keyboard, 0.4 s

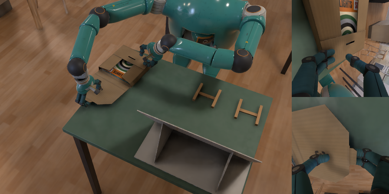R -249 1064 861, 10 98 15, -58 18 -79, 48, tips 0 -33 129, 12 32 130, -12 32 131. L -10 1018 1073, -44 79 43, -55 -62 56, 26, tips 0 22 145, 12 -22 147, -12 -21 147. Base. Camera 1075, 0 78 63, 100 0 0

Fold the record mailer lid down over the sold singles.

R> f6 s2 k10 j7 x1 L> z17 index 0 1 0
